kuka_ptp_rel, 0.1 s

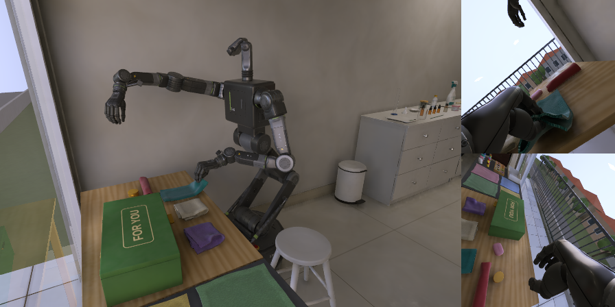R joints 107 10 -110 22 -46 68 141, 694 -133 1103, -1 0 -100, 68 74 -1, 28, tips 15 26 124, 21 68 126, 4 68 125, -13 69 122, -28 71 109. L joints -1 24 -49 116 -44 -50 64, 390 56 768, 52 -9 -85, -83 15 -53, 0, tips 15 -34 124, 22 -49 125, 2 -47 125, -13 -47 122, -27 -49 109. Torso joints 297. Base. Camera 1001 1274 1419, -53 -77 -35, -82 57 -1

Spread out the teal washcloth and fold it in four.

R: GRIP(27.9)
L: PTP_REL {A1 1.62, A2 -0.34, A3 0.09, A4 0.81, A5 3.52, A6 -2.41, A7 -2.46}
